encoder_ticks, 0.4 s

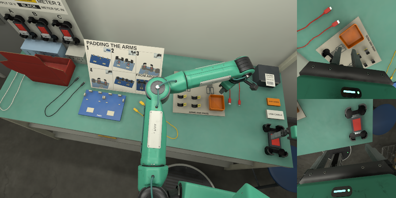R joints 117 66 -92 130 113 -99 66, 403 -283 204, 0 1 -100, 0 -100 -1, 110. L joints 99 11 -89 78 -82 95 -63, 628 -25 144, -1 0 -100, -77 64 1, 30. Torso joints 553. Base. Camera 145 271 996, 38 9 -92, 20 -98 -1
3376,2799,999,3526,3331,921,2798,110,3172,2174,1034,2930,1115,3124,1336,30,553,0,0,2048

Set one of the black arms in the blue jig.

3376,2799,999,3526,3332,921,2798,110,3160,2160,1016,2830,1102,3112,1445,30,553,0,0,2048
